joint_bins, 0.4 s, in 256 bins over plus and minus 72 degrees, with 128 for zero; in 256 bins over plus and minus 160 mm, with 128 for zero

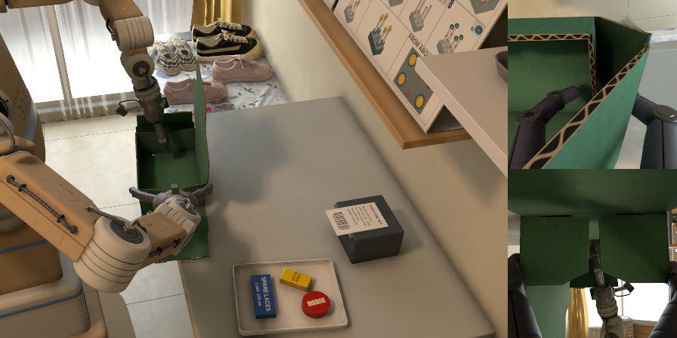R joints 65 57 -103 105 -8 19 -34, 370 -129 904, 17 89 -43, -97 21 6, 126, tips 0 -83 141, 0 88 138. L joints 92 5 -104 92 -71 -12 76, 406 62 886, 20 -7 -98, 18 98 -4, 35, tips 0 29 146, 0 -23 147. Torso joints 525. Base. Camera 137 -1188 1873, 29 71 -65, 93 -36 2

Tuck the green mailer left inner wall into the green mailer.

128 128 128 128 128 128 128 255 128 128 128 128 128 128 128 130 128 130 128 128 127 57 128 128 128 128 132 128 128 128 128 128
